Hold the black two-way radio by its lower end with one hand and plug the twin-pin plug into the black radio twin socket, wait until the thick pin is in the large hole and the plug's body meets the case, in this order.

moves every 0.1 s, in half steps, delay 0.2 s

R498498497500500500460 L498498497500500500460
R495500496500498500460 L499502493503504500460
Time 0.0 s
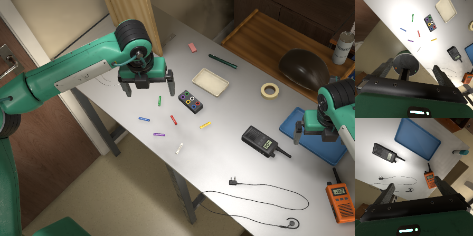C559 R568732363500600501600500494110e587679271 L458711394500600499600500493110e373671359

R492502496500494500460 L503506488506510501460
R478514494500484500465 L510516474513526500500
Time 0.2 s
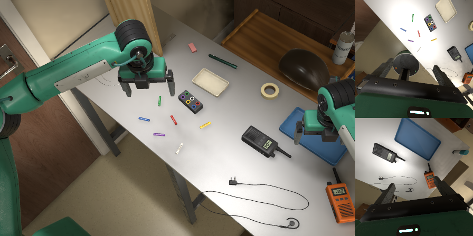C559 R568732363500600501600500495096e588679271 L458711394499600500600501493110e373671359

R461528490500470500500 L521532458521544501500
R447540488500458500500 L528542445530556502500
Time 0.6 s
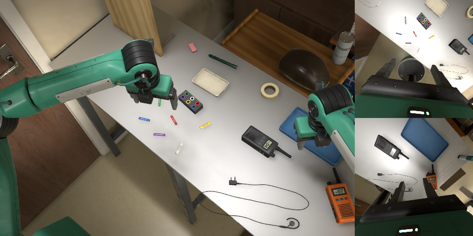C559 R562737362500600501599500512050e588681272 L461717388500599512595504468087e371671359

R431554486500444500500 L536546436532564503477e506498498
R431552486501444502500 L536544436532564503500e508502501
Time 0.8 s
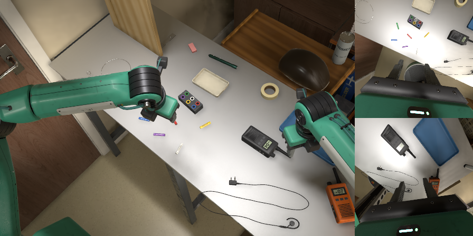C559 R555743360500600500595500531050e589682273 L465722381503597525584511447047e371671359

R431552486501444502500 L537546433532566503500e512504503
R431552486500444500500 L537544433532564503500
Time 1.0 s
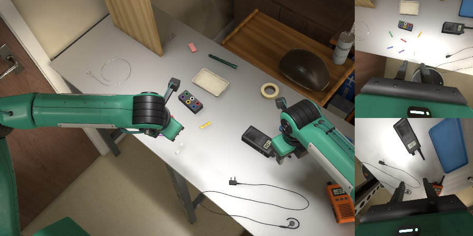C559 R547749359500600500586500551050e589683276 L470727374509593535569519430034e371670358

R431552486500444500500 L538544435530564502500
R433552486501444502500 L538546432531564504500
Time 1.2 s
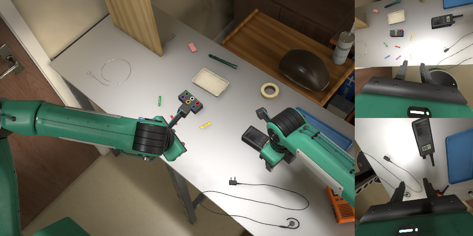C559 R540756358500600500573500568050e588683279 L474733367519588543549530418034e372670358

R433552486500446503500 L540544431532564503500
R436550486500448500500 L539542429531564501500
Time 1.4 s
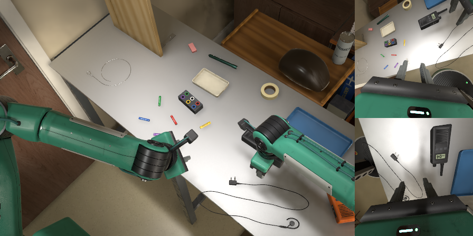C559 R532762356501600500556499583050e587681284 L478738360529583547528540413034e375671359

R439548487500450500500 L537544430531564501500
R451534490501462502500 L530536441527552502500
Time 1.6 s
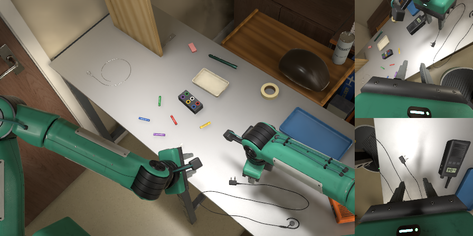C559 R525768355500600500538500592050e585681290 L483743352540577549506552414034e378671359

R469522493501476502500 L521526456518536501500
R484510495501488502500 L512514473510522500500
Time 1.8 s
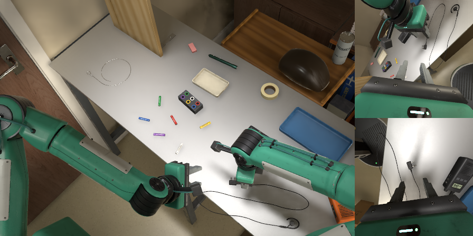C559 R519773354501600500521500598050e582679296 L487748345551572547486561422034e382673360

hold
R497498500500500500500 L498498497
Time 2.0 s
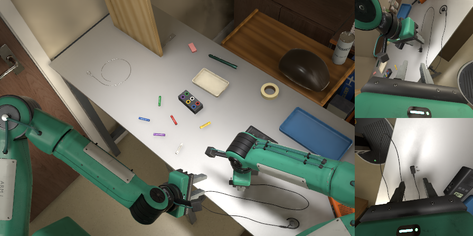C559 R517775353500600500514500599050e581679300 L489750341556569545477565428034e385674360

hold
hold
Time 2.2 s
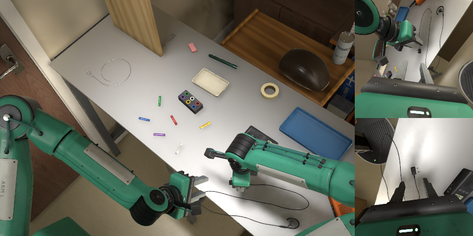C559 R516775353500600500513500599050e581679300 L490750341557569544476566429034e386675360

hold
hold
R498496497
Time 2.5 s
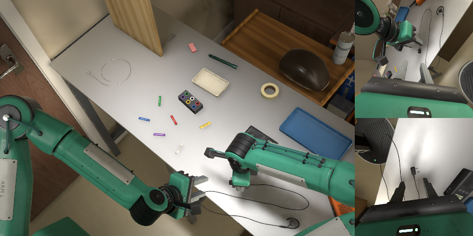C559 R516775353500600500513500599050e581679301 L490750341557569544476566429034e386675360

L496498498
R498496497
L498498497501500502500
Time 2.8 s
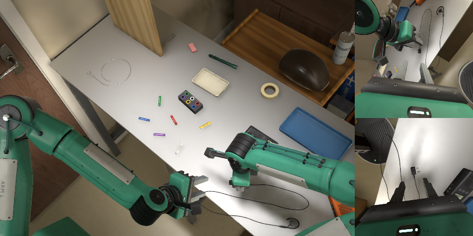C559 R516775353500600500513500599050e581679300 L490750341557569544476566429034e386675360

hold
hold
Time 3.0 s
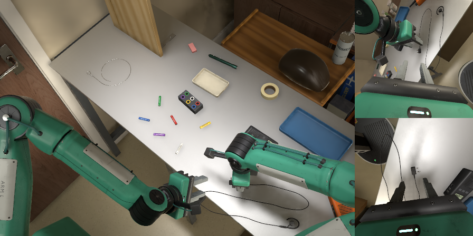C559 R516775353500600500513500599050e581679300 L489750341557569544476566429034e386675360

R499504498500500500470
R497514500500498500500
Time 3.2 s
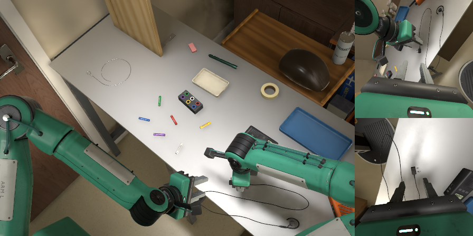C559 R516775353500600500513500599050e581679300 L489750340556569545475566429034e386674360

R499530498
R500540500
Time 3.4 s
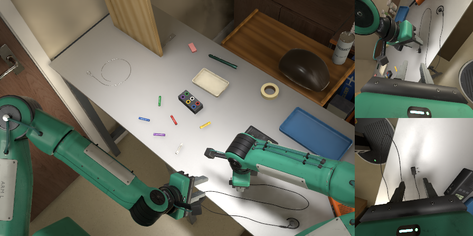C559 R516776353500600500513500599050e581679300 L489750340556569545475566429034e386674360

R500534500500498500500
R499522498
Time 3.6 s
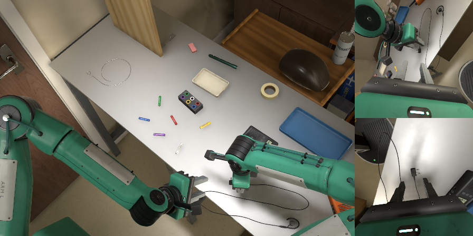C559 R516780353500600500512500599049e580680302 L489750340556569545475566429034e386674360

hold
R499500498
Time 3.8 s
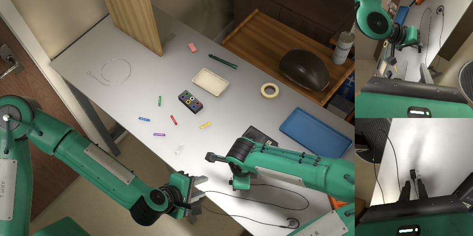C559 R517784354500600500511500599020e580681305 L489750341556570545475566429034e386674360

hold
R497498500502500499480
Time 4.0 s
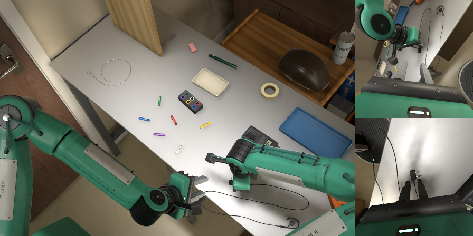C559 R517784354500600500511500599020e580681305 L489750340556569545475566429034e386674360

hold
hold
hold
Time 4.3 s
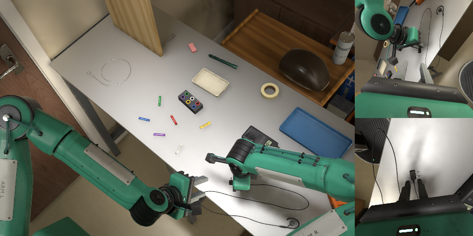C559 R517785354500600500511500599017e580681305 L489750340556569545475566429034e386674360

hold
hold
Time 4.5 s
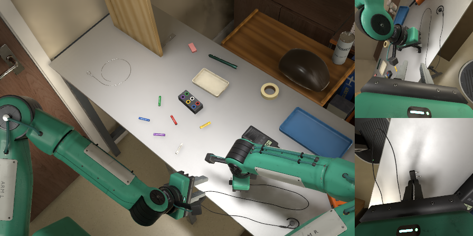C559 R516785354500600500511500599004e580681306 L489750340556569545475566429034e386674360

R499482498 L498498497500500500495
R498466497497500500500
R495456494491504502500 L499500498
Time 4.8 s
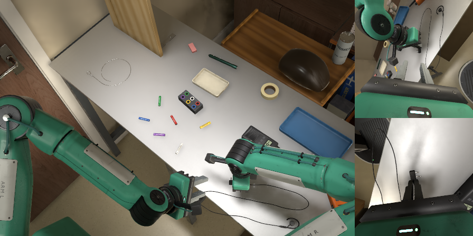C559 R517784354500600500511500599004e580681306 L489750340556570545475566429034e386674360

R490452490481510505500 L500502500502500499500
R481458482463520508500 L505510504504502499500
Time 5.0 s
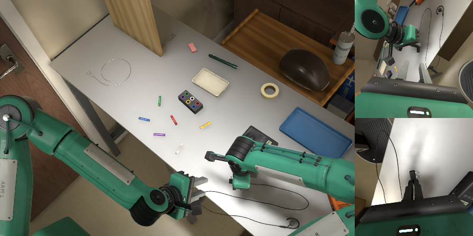C559 R516780353500600499511501599004e580680304 L489750340556570545475566429029e386674360

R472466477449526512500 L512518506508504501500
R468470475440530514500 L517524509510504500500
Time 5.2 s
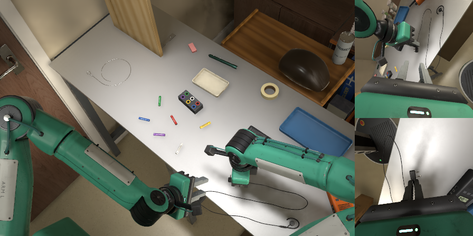C559 R515775352497599489517511598006e579679303 L490751341557569545475566429029e386674360

R468468475438532515500 L517526509510506500500
R469468476443528514500 L515522506510506500500
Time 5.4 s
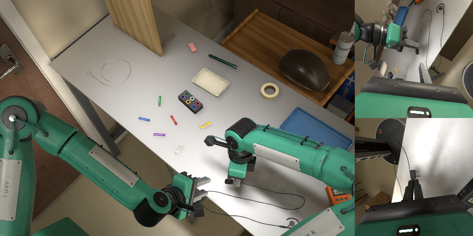C559 R511771349488593464528538588004e576678309 L492754342557567547474569433029e390676360

R474472480453522511500 L510516503
R485482487472514507500 L504508499503502500500
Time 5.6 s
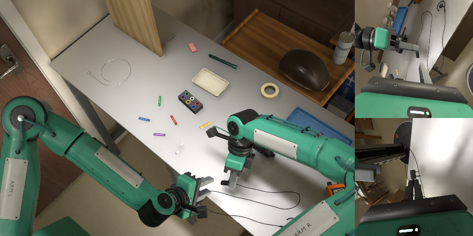C559 R509768347480584450534554577004e575679311 L494757343558566548472571435029e391677360

R492492493490506503500 L500502500503500500500
R496498495497502502500
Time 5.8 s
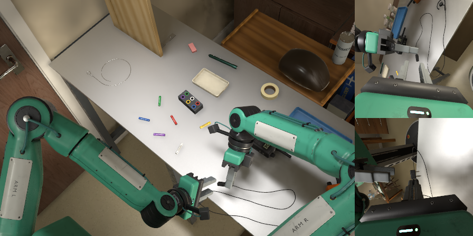C559 R507766345473575439537566566004e574681315 L495758343558565548472572437029e394679361

hold
hold
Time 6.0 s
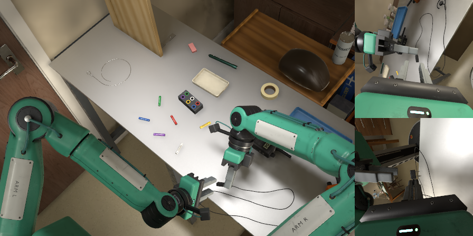C559 R506765345472573438537568563004e574682316 L495758343558565549472573437029e394679361

hold
hold
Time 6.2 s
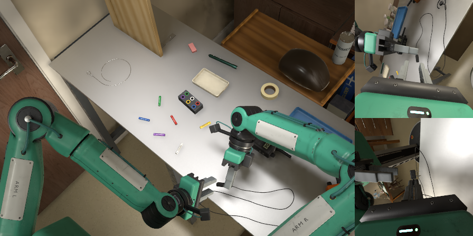C559 R506765345471572437536569563004e574682316 L495758344558565549472573437029e394679361

L500504497494494492492
L503510498485488484500
L504518499476482476500
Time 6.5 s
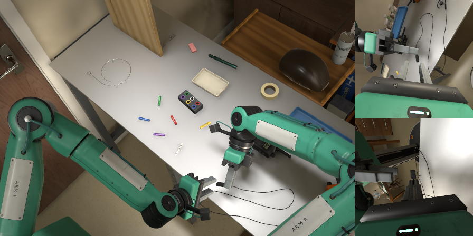C559 R506765345471573437536569563004e574682316 L495758344558565549472573437029e394679361

L508524504473478472500
L516528508482484481500
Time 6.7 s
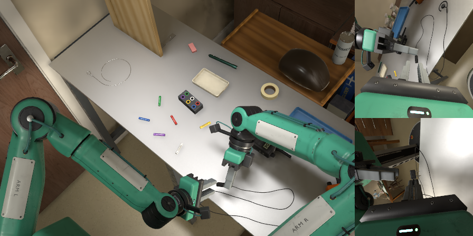C559 R506765345471573438536569563004e574682316 L496760343560564548479570432021e394683363

L523526513494494492500
L517518509
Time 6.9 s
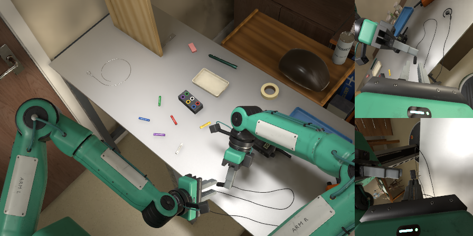C559 R506765345471573438537569563004e574682316 L497762344563563547492565424021e392691366

L509508505
hold
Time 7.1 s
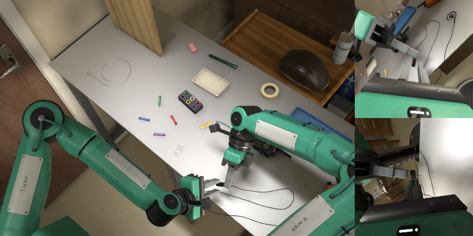C559 R506765345471573438537569563004e574682316 L500766346563562547497562422021e394695367

L497498500499500498478
hold
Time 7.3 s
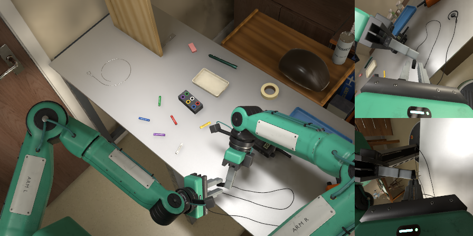C559 R506765345471573438536569563004e574682316 L501767346563562547496563422021e395696367

hold
hold
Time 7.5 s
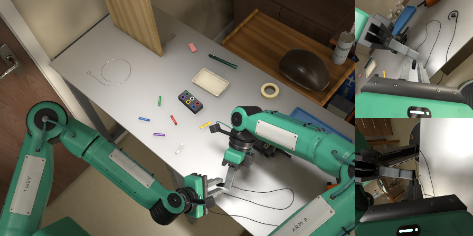C559 R506765345471573438537569563004e574682316 L501767347564562546497562422011e394697368

hold
hold
R496498498502500499510
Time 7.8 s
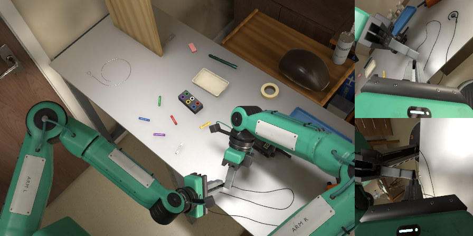C559 R506765345471573438537569563004e574682316 L501767347564562546497562422009e394697368

hold
R498498497500500500500
hold
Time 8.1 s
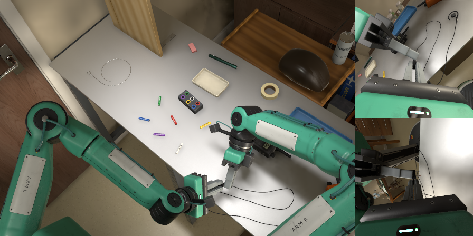C559 R506765345471573438537568563005e574682316 L501767347564562546497562422009e394697368

R501492504
R504482512
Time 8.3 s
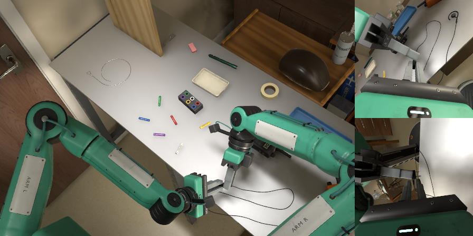C559 R506765345472573438537568563014e574682316 L501767347564562546497562422009e394697368

R508472524502500499500
R515466536503502498500
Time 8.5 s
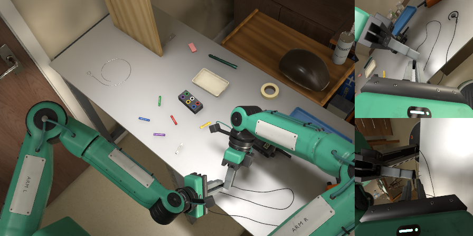C559 R506765345471573438537568563014e574682316 L501767347564562546497562422009e394697368

R525478552516506495540 L494492502495492494500
R537504570537514492540 L490482510483482485500
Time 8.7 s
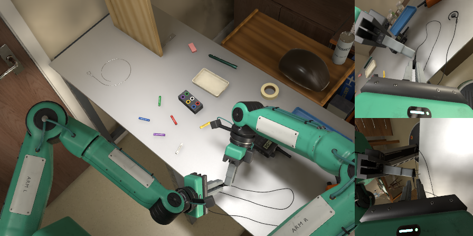C559 R507762348472573438537568563014e574681316 L501767347564562546497562422009e394697368

R546524588551520488540 L486470518472472474500
R556532604560524486540 L483462524463462465500
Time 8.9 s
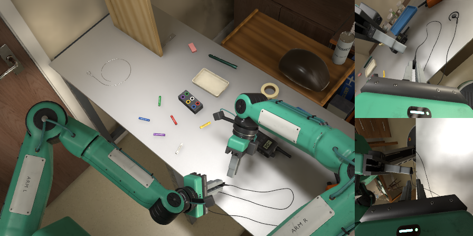C559 R510759354471577442539564566017e574680315 L501766347564561547500561421009e394698368

R562532612565524485527 L479458529460458462500
R562528612565524482500 L479456529459456461500
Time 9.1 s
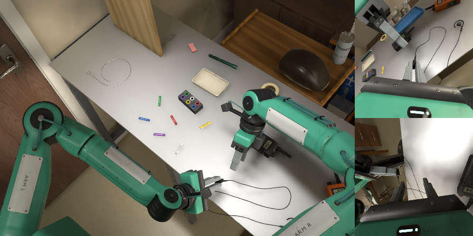C559 R515762364471587460547549573058e576680311 L500763349564560547514552415009e389701370

R551520592555522485500 L479454529458456459500
R534512563538514490500 L479454529458456459500
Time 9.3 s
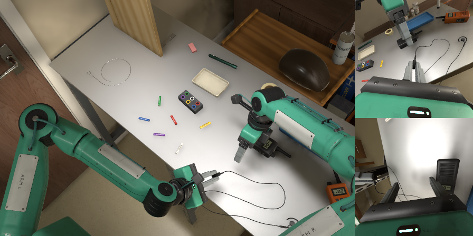C559 R522766376473595484556529578085e578681308 L497759352565559548534535412009e384707372

R517506532523508494500 L479458529459456461500
L479458529459456461500
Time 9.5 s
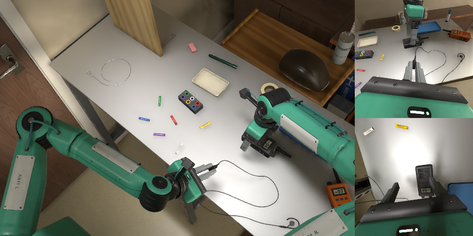C559 R528768387478597507564509577085e580681305 L495754356565557550552514416009e379713373

L479456529459456461500
L479456529459456461500
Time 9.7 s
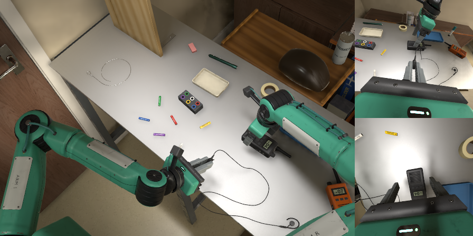C559 R531769391480597516566501575085e580681305 L493750359565555552566492426009e376719374

R497498500 L478456530459456461500
L479460529463458463500
